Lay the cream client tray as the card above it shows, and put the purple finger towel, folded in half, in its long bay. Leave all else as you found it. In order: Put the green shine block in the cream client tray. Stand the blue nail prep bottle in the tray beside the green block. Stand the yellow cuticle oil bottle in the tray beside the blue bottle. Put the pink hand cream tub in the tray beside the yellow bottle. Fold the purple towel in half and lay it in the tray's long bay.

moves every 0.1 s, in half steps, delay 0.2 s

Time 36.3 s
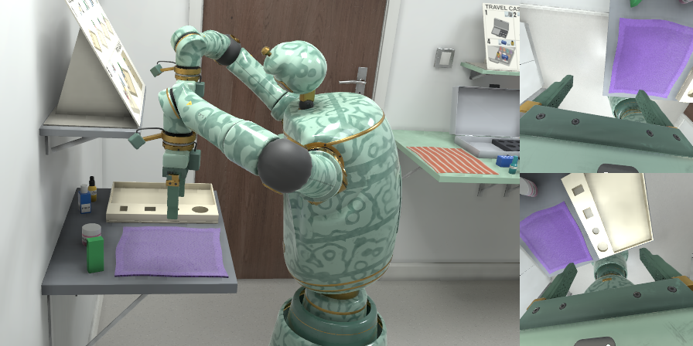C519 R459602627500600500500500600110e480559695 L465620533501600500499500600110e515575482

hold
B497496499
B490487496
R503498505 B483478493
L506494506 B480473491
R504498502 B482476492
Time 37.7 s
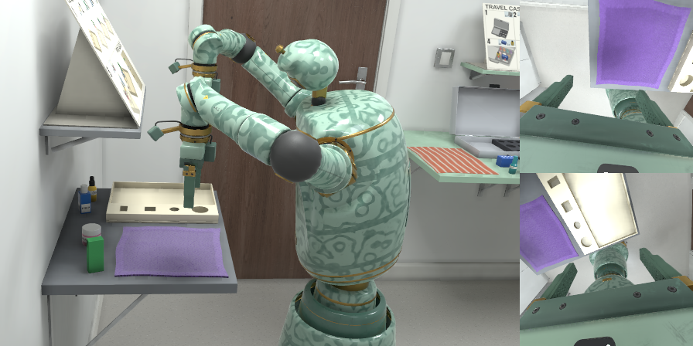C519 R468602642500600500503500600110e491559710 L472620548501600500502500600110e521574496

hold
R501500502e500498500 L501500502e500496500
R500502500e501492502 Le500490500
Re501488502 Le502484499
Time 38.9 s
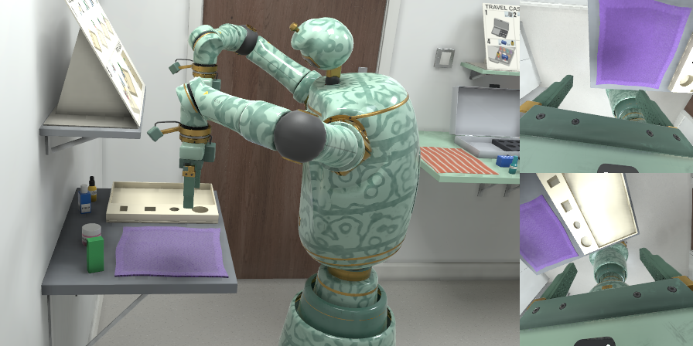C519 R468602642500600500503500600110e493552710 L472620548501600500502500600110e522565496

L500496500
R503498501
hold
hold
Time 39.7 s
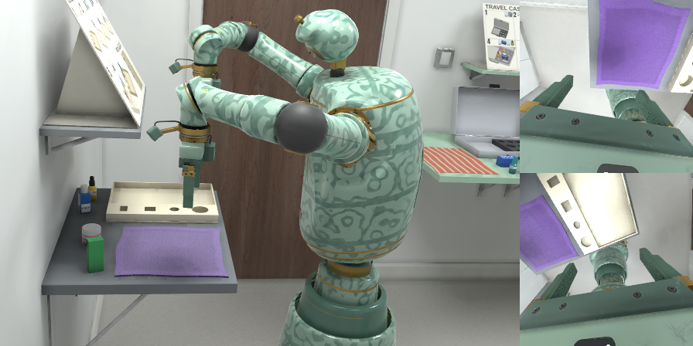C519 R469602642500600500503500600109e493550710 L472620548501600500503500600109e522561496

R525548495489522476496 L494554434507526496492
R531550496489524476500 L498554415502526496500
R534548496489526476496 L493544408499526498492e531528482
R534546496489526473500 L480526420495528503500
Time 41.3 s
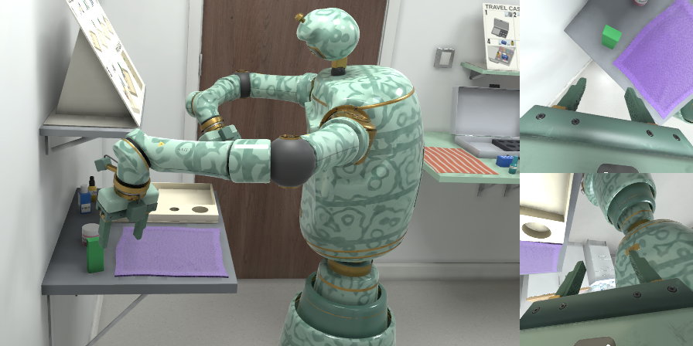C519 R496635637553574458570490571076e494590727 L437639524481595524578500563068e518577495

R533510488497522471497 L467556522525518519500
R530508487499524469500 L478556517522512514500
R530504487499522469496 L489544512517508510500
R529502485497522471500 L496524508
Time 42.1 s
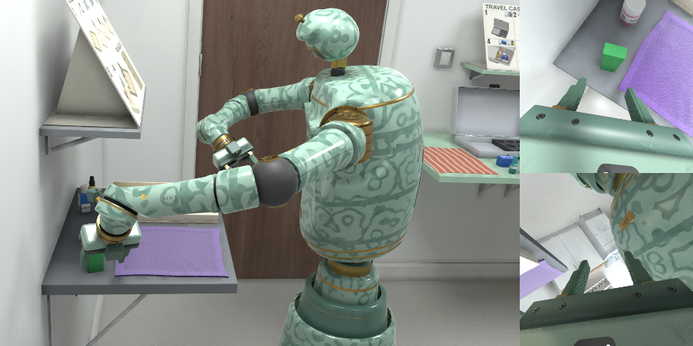C519 R508639631562545436578457545061e502606733 L428654529473583549587500549068e512588499

R515492483497522471496e519518511
R510490483497522471500e518518509
R508488483497522471496
R504486481496522469500
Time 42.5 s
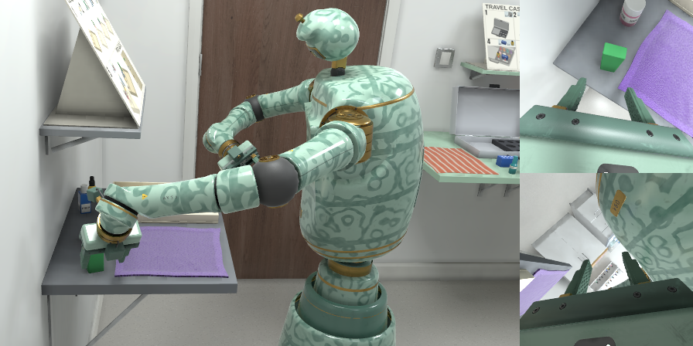C519 R511637628559531425573440533054e506611735 L428654529473583549587500549068e512588499

R500488483495520472500
R499492491499514484500
hold
hold
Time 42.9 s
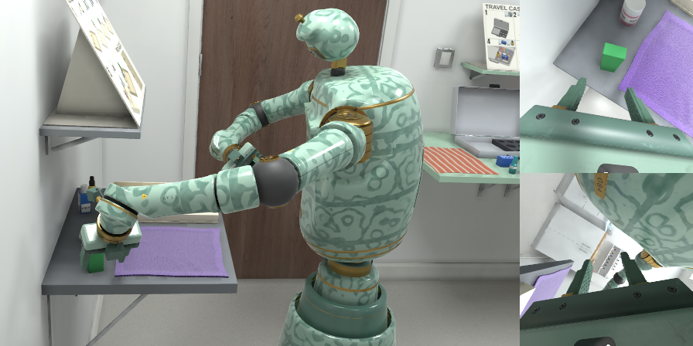C519 R512635624552517416563427524050e511616736 L428654529473583549587500549068e512588499

hold
R497494492497510488500 L500500500
R492490484493518476500 L498500501502500499500
R486486483493522471500 L499500503
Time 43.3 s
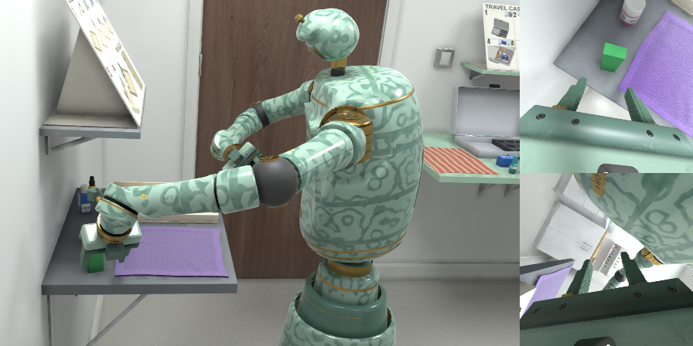C519 R511635624550516415563426523050e511617737 L428654529473583549587500549068e512588499

R482484483495524472500
R478484486495526472500
R475484488495524472500
R471486489497524471500
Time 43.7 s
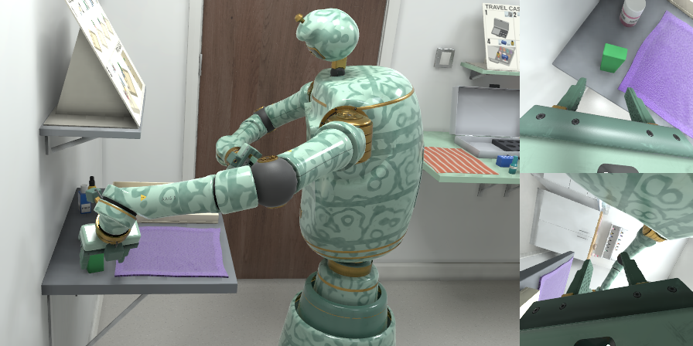C519 R508632620537503407549414517050e516621737 L428655529473583549587499549068e512588499

R467486491497524471500
R465486495498526472500
R460486498498526472500
R457488500498524472500
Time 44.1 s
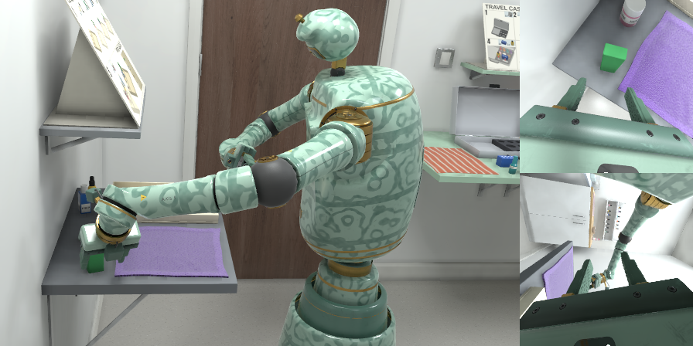C519 R501629618519494402531406512050e519625738 L428655529473583549587499549068e512588499

R453486502498524472500
R451484506497526473500
R446482510497526473500
R441476513497526473500
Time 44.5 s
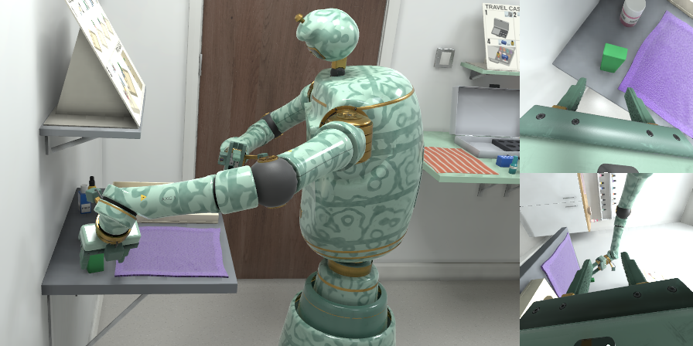C519 R491626618499491400513401509050e522626738 L428655529473583549587499549068e512588499

R436470516497528473500
R433466519495528475500
R431462523493528476500
R433462526495526475500
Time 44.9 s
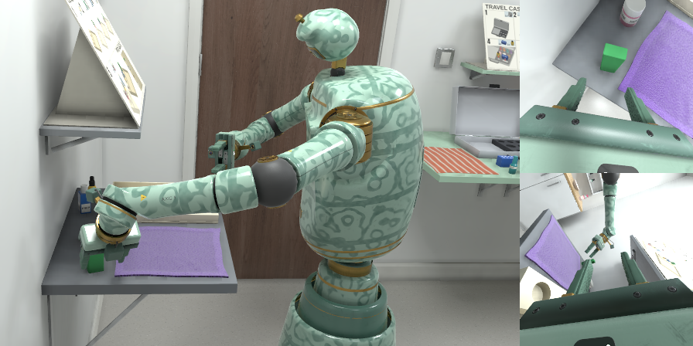C519 R478620621477490403494401512050e523625740 L428654529473583549587499549068e512588499

R436466526495526472500
R440474526495524472500
R444478524498524472500
R448484523500522471500
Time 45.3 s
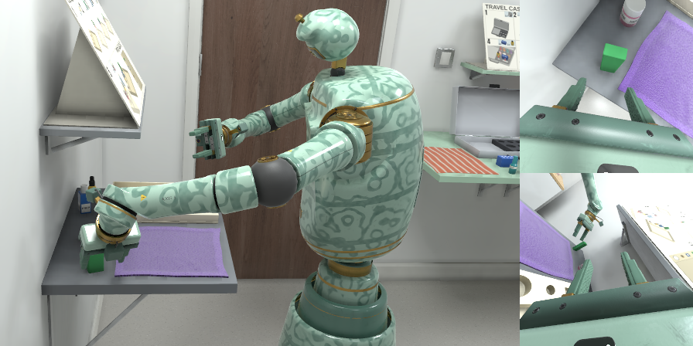C519 R463612627457493410477405519050e520621741 L428654529473583549587499549068e512588499

R451490524499522469500
R455496526502522470500
R457502529504522471500
R458504531504524471500
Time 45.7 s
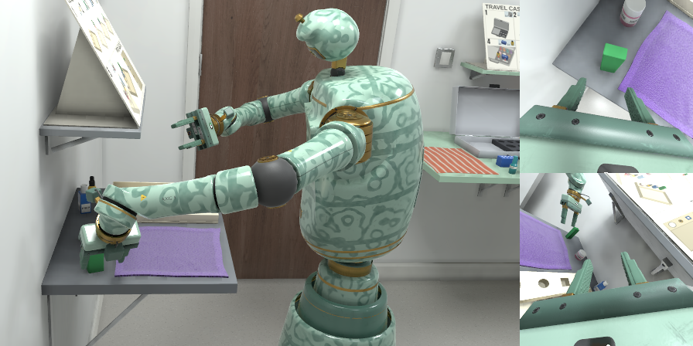C519 R451610632442503419459412525050e515613742 L428655529473583549587499549068e512588499

R460504534504526473500
R462502540503528476500
R466500542503526476500
R473498535502522482500
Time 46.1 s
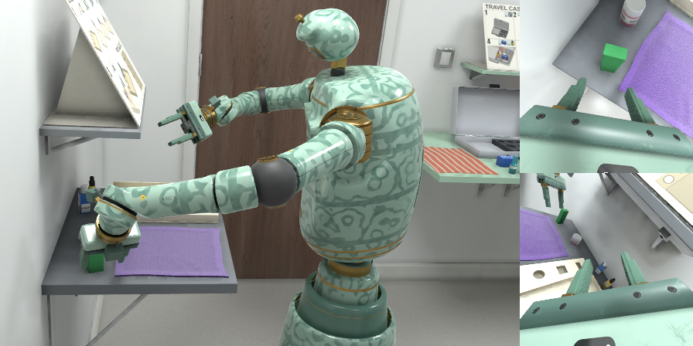C519 R442610639430519431447422532050e512606743 L428655529473583549587499549068e512588499

R482498524502516489500
R492498513
R499498506500502500500
hold
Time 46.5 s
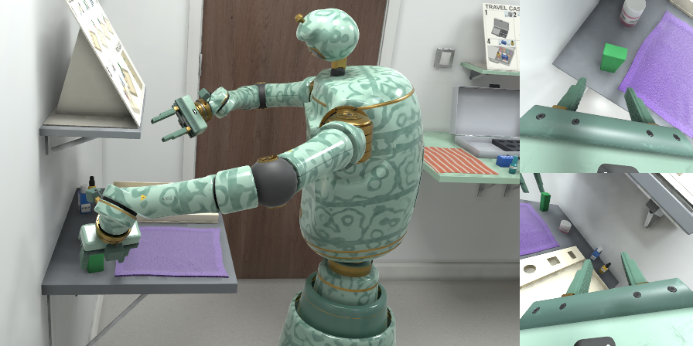C519 R437610646424528441443428539050e511602743 L428655529473583549587499549068e512588499

R502498499
L499500503
L491506518
L481514537500498500492
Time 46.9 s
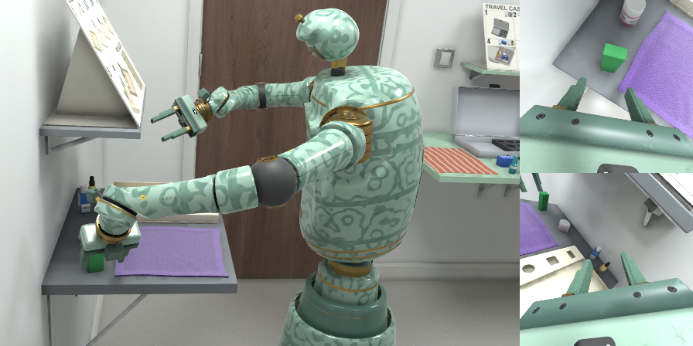C519 R437610646424528442443428539050e511602743 L428654529473583549587499549068e512588499

L475518548
L471518551500498500496
L476512543e471502525
L484508530e481498518
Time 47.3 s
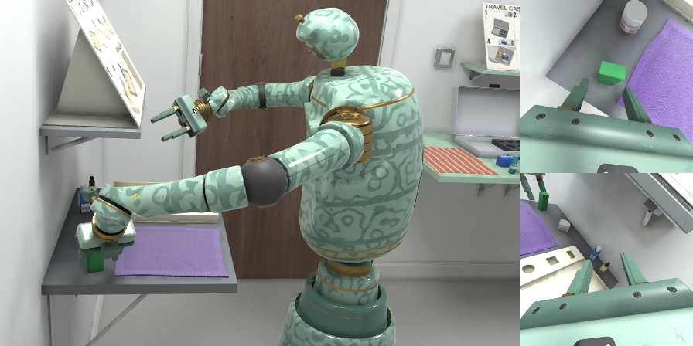C519 R437610646424528442443428539050e511602743 L423658538473583549587499550056e508590502

L493502514
L499500506
hold
L502500499500500500473
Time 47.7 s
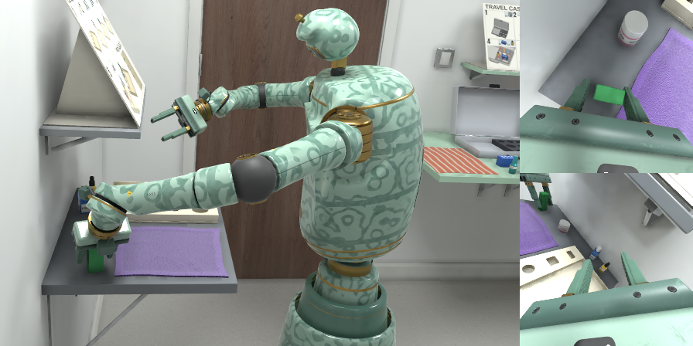C519 R437610646424528442443428539050e511602743 L420659543472583549587499550056e503590506

L502500499
hold
hold
hold
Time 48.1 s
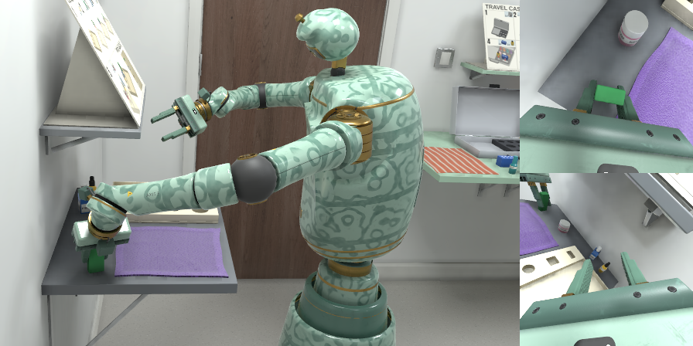C519 R437610646424528442443428539050e511602743 L420660543472583549587499550033e503590506

L500498500501500502493
L500498500501500502504
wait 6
L503498501
hold
hold
hold
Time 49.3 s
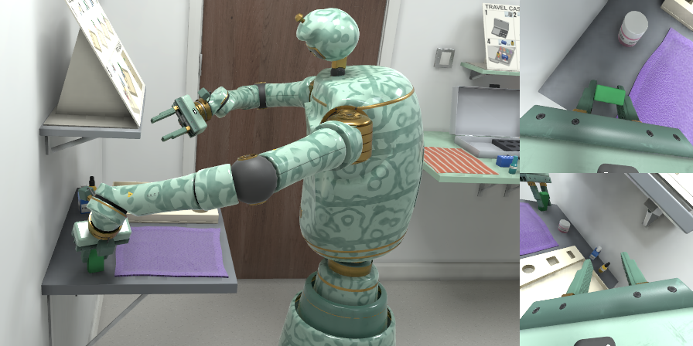C519 R437610646424528442443428539050e511602743 L420659543472582549587500550033e503591506

L501472502
L503448505500498500500
L513444523499488498500
L524456542499478498500
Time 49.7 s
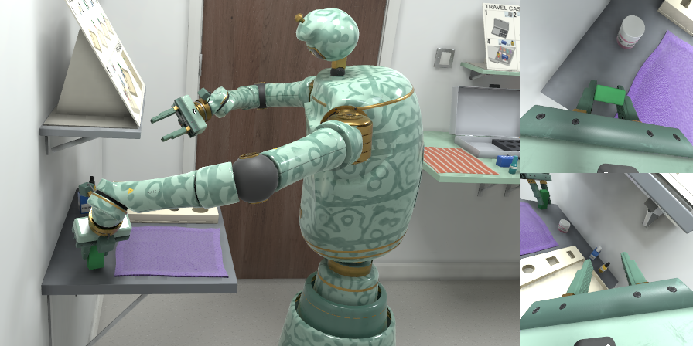C519 R437610646424528442443428539050e511602743 L420656543472582549586500550033e504590506

L531472556500470500500
L536486565500464500500e515460490
L539490568500462500500e503456501
L538492571502462499500
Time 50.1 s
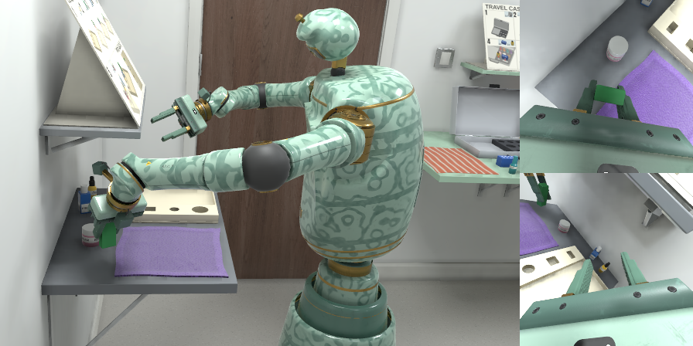C519 R437610646424528442443428539050e511602743 L425648553463583542576500566033e508582501

L536494572502462499500
L534494571502462499500
L524496571502462499500
L510498573502462499500
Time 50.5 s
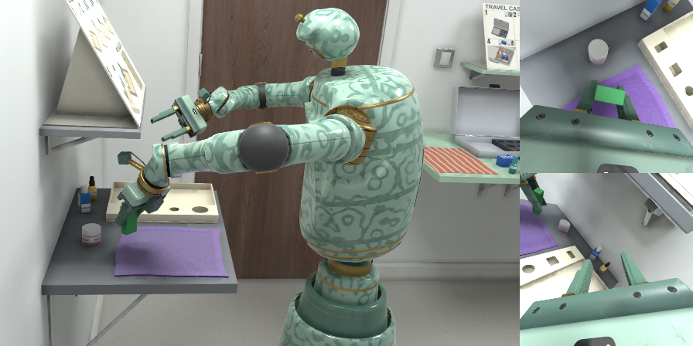C519 R437610646424528442443428539050e511602743 L433646569453583530554500584033e507574503

L498502576500462500500
L486504579501460502500
L469508583503460501500e431492605
L454510586502462499500e435496618
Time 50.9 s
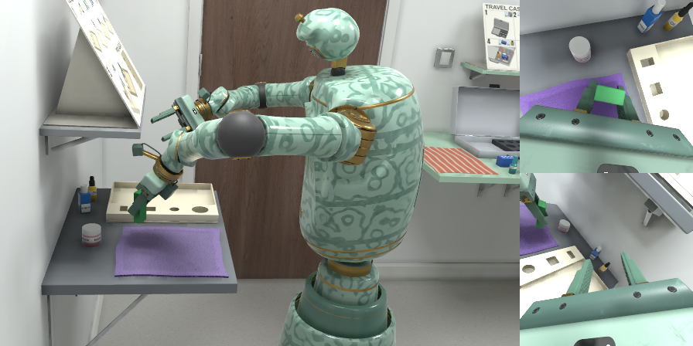C519 R437610646424528442443428539050e511602743 L435646585446583516528500596033e496572514

L447512586500462500500
L448514583500462500500
L458510567501470502500
L472506548503478501500
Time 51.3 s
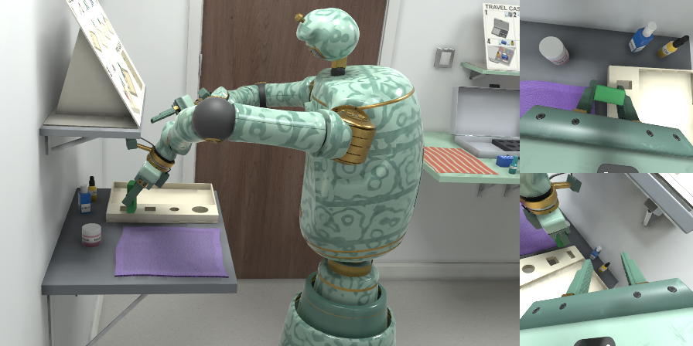C519 R437610646424528442443428539050e511602743 L424649603444583499500500600033e482572540

L485502524
L496500505500496500500
hold
L502498499
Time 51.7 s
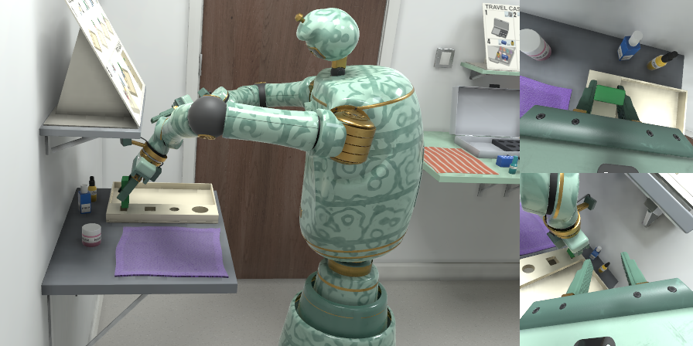C519 R437610646424528442443428539050e511602743 L419651612444583493486500599033e478576557

L500500500
L497502499
L495504496
L498504497
L501504497
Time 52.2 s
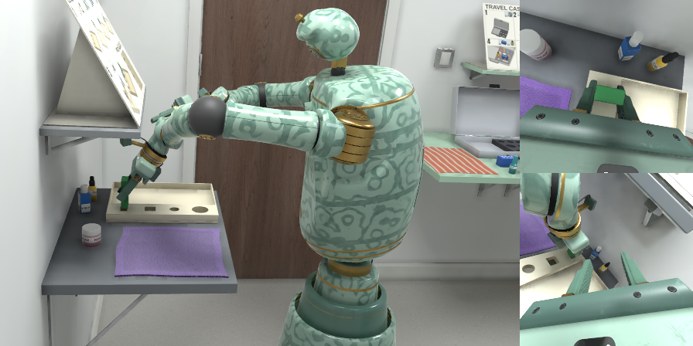C519 R437610646424528442443428539050e511602743 L419651612444583492486500599033e478576557

L502506499
L500508500
L501510502
L503510501
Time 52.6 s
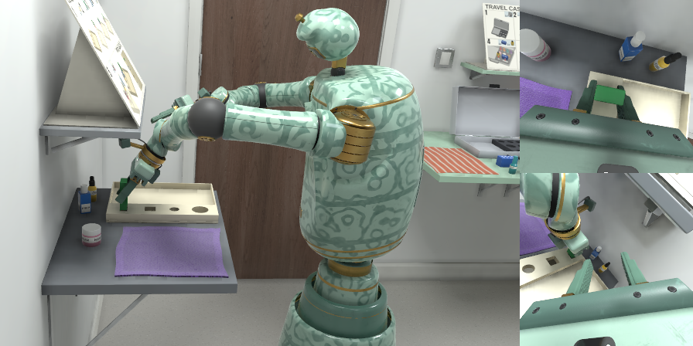C519 R437610646424528442443428539050e511602743 L418652612444583492486500599033e478577557

L502510499
L500510500
L500510500
L502510499
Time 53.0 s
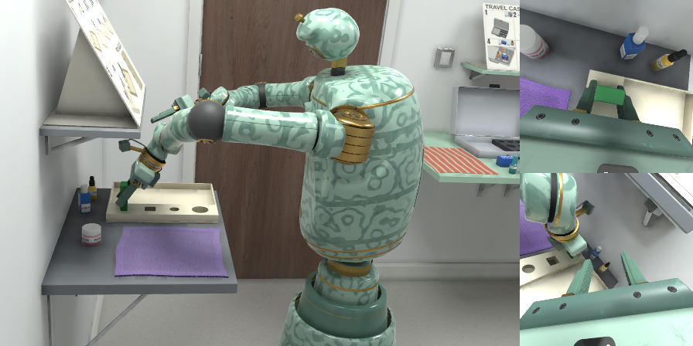C519 R437610646424528442443428539050e511602743 L418655612444583492486500599033e478578557

L502510499
hold
hold
L501498502500500500519
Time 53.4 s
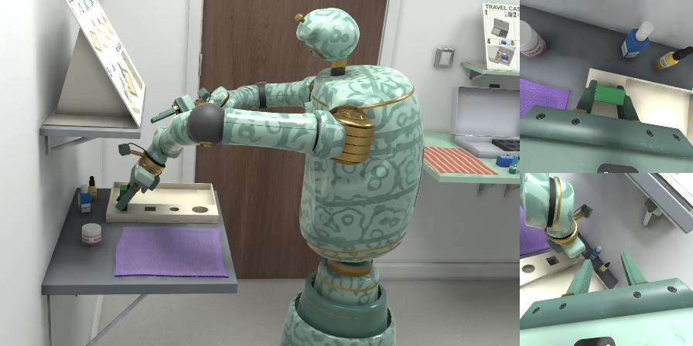C519 R437610646424528442443428539050e511602743 L418657612444583492486500599033e478580557

hold
L500498500500500500507
R495504496499504496500 L509488499
R486514490495508489503 L523470502e503468491
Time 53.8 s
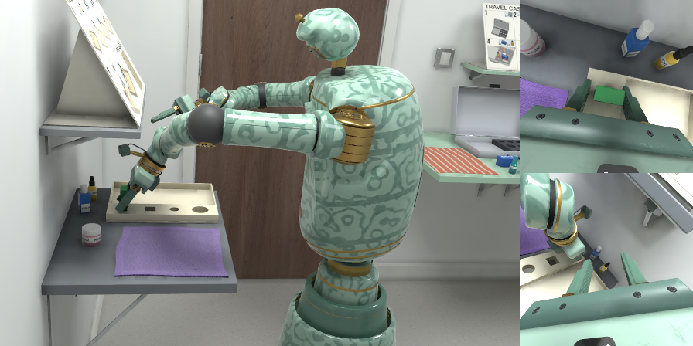C519 R437610646424528442443428539050e511602743 L418657612444583492486500599052e478580558

R475524481493514483500 L541460496500508500500
R465532477492518477504 L560462489500518500500
R460536474491520472500 L550476459500524500500
R462538472491522472500 L521492428500526500497
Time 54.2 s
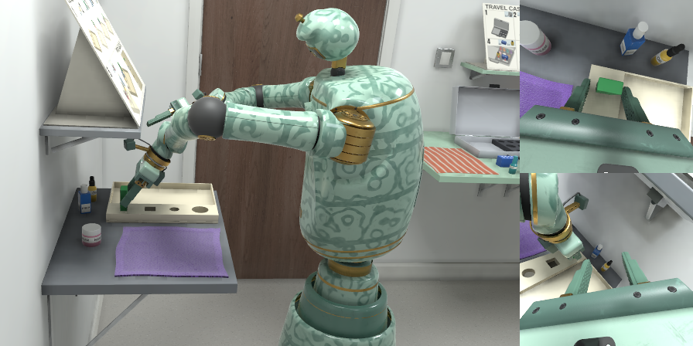C519 R433613644423532445440434545053e507604739 L423652612444583493488500599055e479575555

R461538471489522473500 L502502410500526500500
R459538472489522473503 L497504406500524500500e542502397
R460538474491522472500 L498504405500524500500
R463538474491522472500 L497504406500526500500
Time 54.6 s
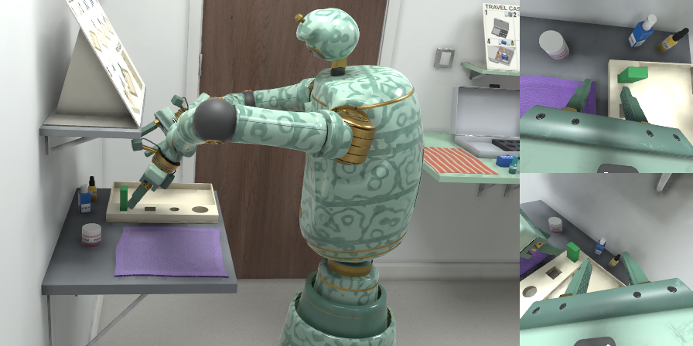C519 R424622638423544454436451559054e499607728 L429649599444583504507499600052e484573535

R465538473488522472500 L497506406500524500500
R464536471489520473503 L499504409498524501497
R463536474489520473500 L499502423498520501500e544500451
R463538474491522472500 L498502443500514500500e534502465
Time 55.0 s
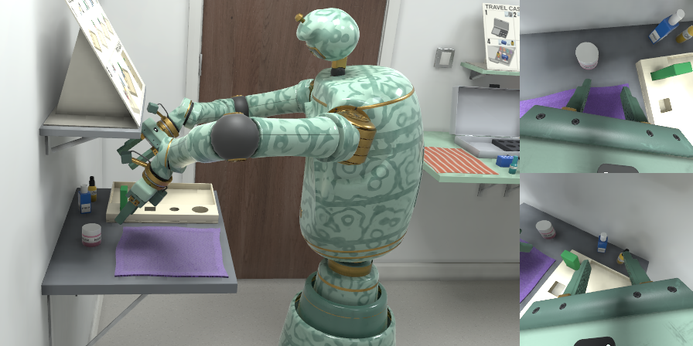C519 R415631632427557462439470573057e492609715 L428651578446583515525499597052e495574515

R465538473491522472500 L498500468500510500500e522510478
R465536473489520473500 L501500487e507506493
R470528477490518478500
R477520484494514484503 L501498502
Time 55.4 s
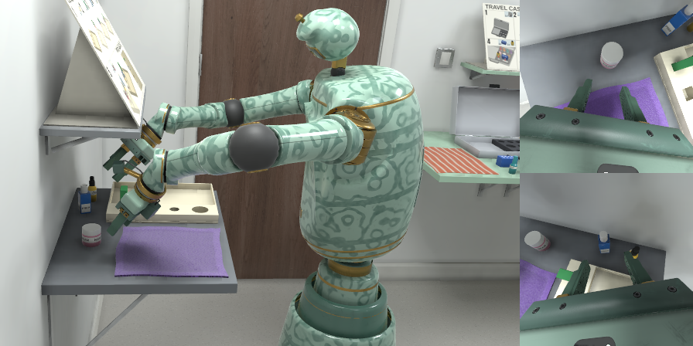C519 R407639626435569468447489584060e487609701 L428651565448582522537499593049e503576506

R487512492497506492500
R496504498498502497500
hold
hold
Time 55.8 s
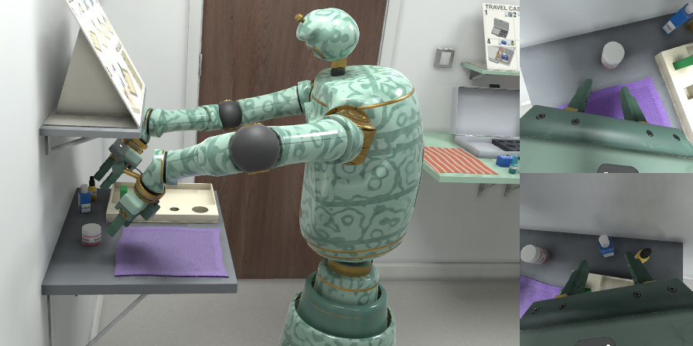C519 R402645622442576470454500589063e485608690 L428651565448583522537499593049e503576506

hold
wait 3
R503498501
R503496501
hold
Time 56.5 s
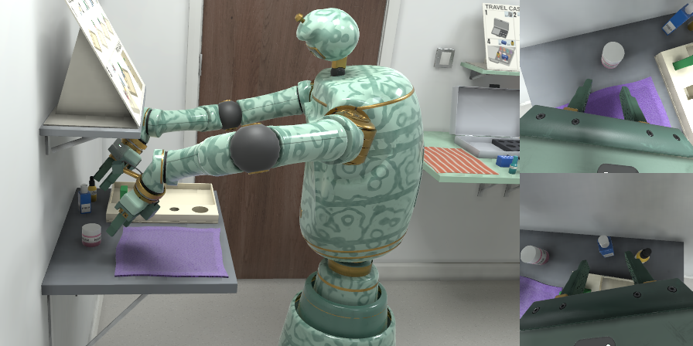C519 R402645622442576470455500589063e485608690 L428651565448583521537499593049e503576506

hold
R499502498
R486512493501496502500
R469524487501492502491
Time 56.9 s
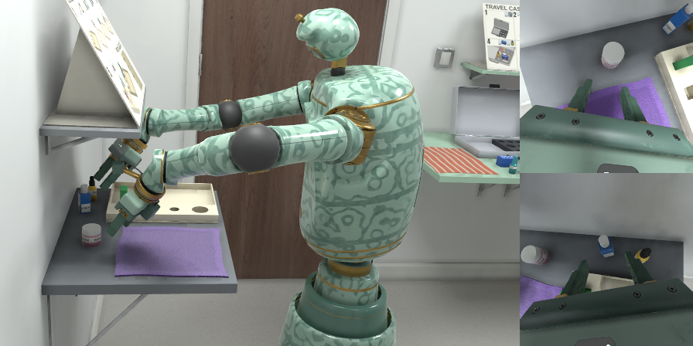C519 R402644622442576470455500589063e485608690 L428651565448583521537499593049e503576506

R459532479500492500500
R457534476500494500492
R464526479
R476516485
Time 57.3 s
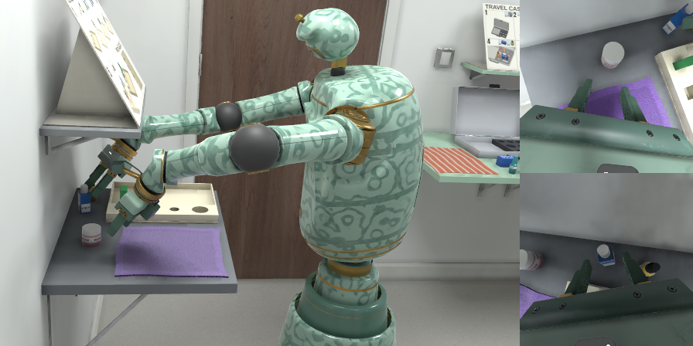C519 R395651619443576468450500587050e485607682 L428651565448583521537499593049e503576506

R488506493
hold
R500498500
R502498499500500500473
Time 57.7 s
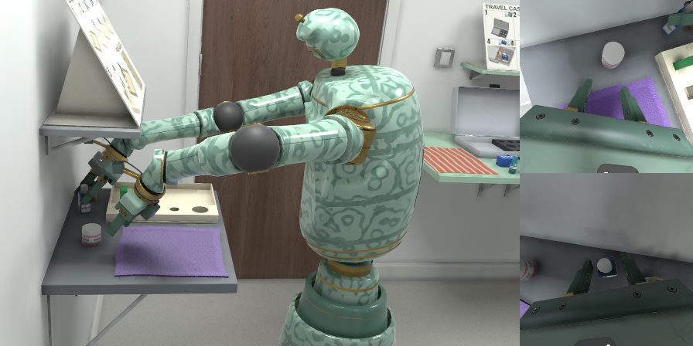C519 R390654617443576468450500587050e485604668 L428651565448583521537499593049e503576506

hold
R500498500
hold
hold
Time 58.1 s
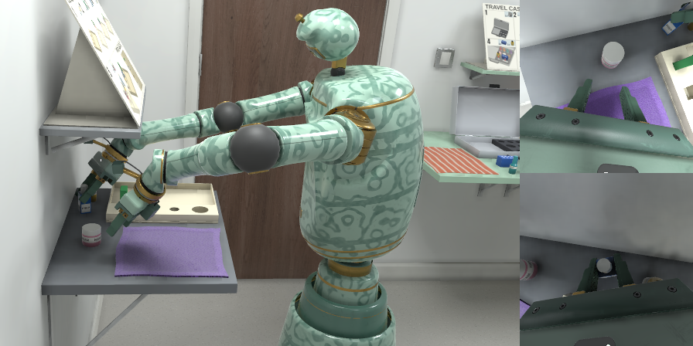C519 R390654617443576468450500587028e485604667 L428651565448583521537499593049e503576506

R500498500500500500493
R500498500500500500504
hold
R503498501
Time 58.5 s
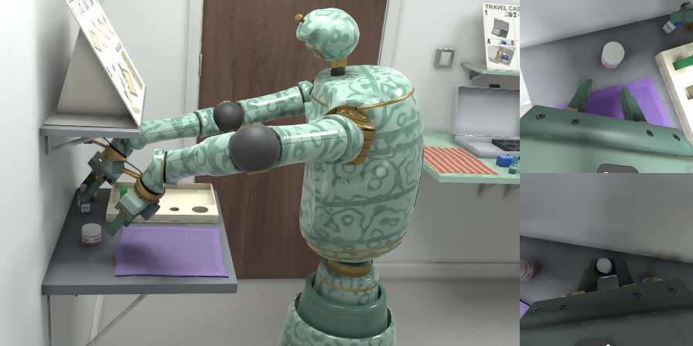C519 R390654616444576467450500586027e486603666 L428651565448583521537499593049e503576506

hold
hold
hold
R500478500
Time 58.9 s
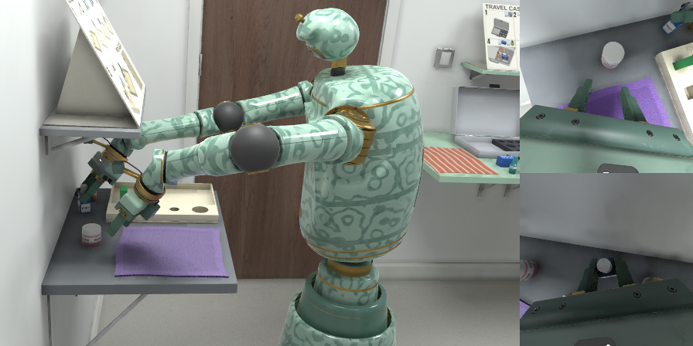C519 R390654617443576468450500587027e486603667 L428651565448583521537499593049e503576506

R504456502
R520448508500506500500
R540454516500510500500
R564472527500516500500
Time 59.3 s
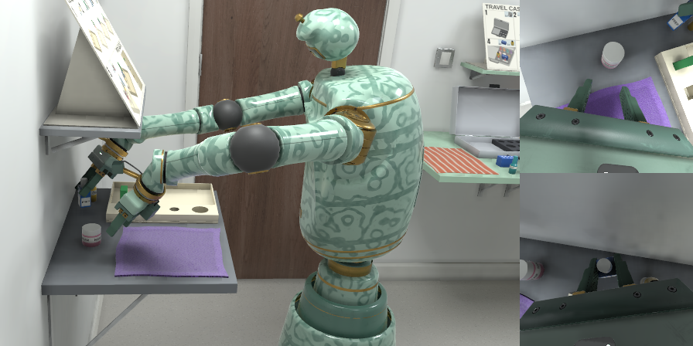C519 R391648617443576468451500587027e485603670 L428651565448583522537499593049e503576506

R584488535500522500500e507528596
R592500537500524500500e514526585
R593500531500524500500
R595502516499524498500
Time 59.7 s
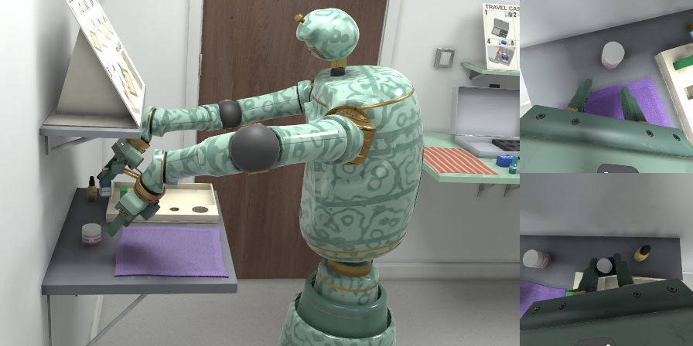C519 R405643623438575476463499593027e485608689 L428651565448583522537499593049e503576506

R594506497501522497500
R584508470502520499500
R570508450500516500500
R547506449500510500500
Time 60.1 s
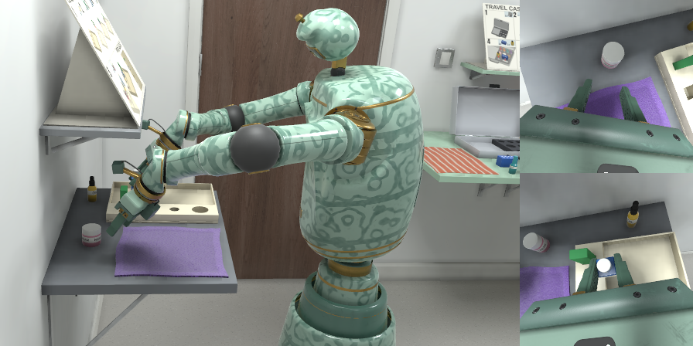C519 R425644625436575486479500598027e488613699 L428651565448583522537499593049e503576506

R528506459
R514502478500502500500
R506500494
hold
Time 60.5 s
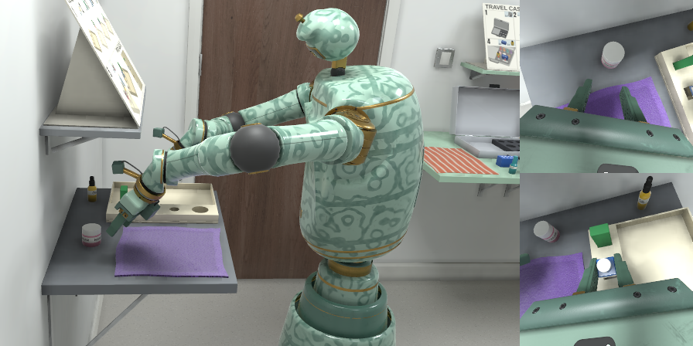C519 R434645615435575490485500599027e489617690 L428651565448583521537499593049e503576506

hold
hold
R504502499500498500500e498494504
R506504501500496500500
R506504501
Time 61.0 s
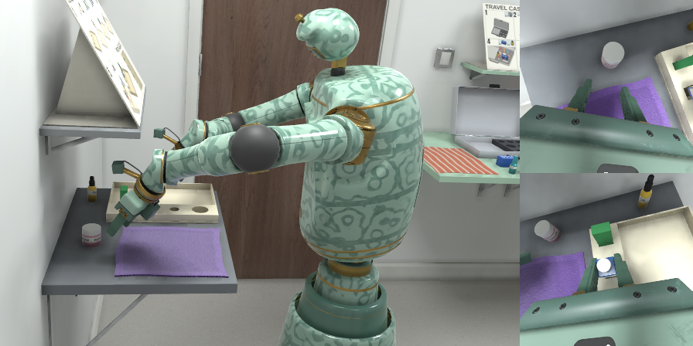C519 R435645614435575491485500599027e489617689 L428651565448583522537499593049e503576506

R503504501
R501506502
R501508502
R500510500
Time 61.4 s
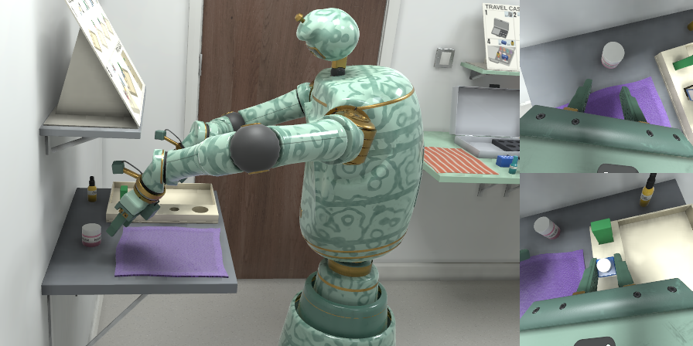C519 R435647614435575489484500599027e489617690 L428651565448583521537499593049e503576506

R500510500
R503512501
R503510501
R503512501
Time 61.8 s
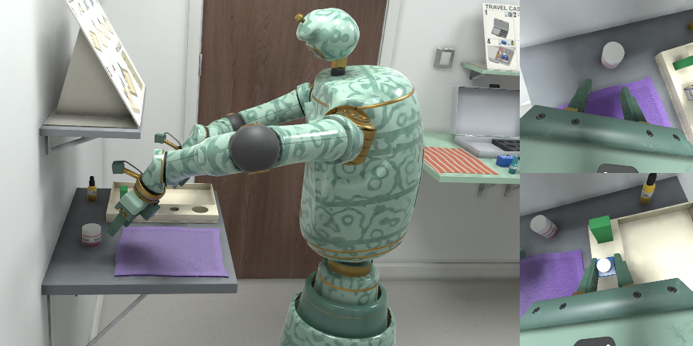C519 R435649615435575490484500599027e489618690 L428651565448583521537499593049e503576506

R503512501
R503510501
hold
hold
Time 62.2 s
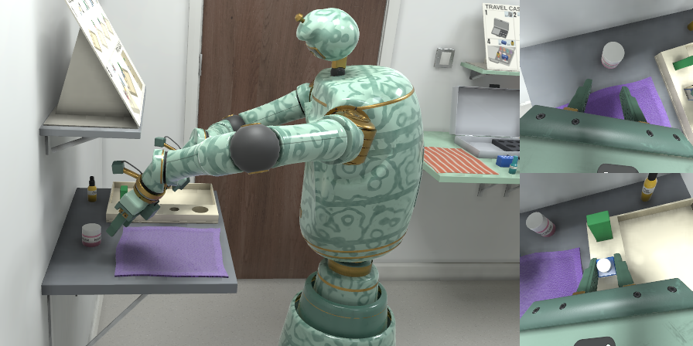C519 R435652615435575490484500599027e490619690 L428651565448583521537499593049e503576506

R503500501502498499519
hold
hold
hold
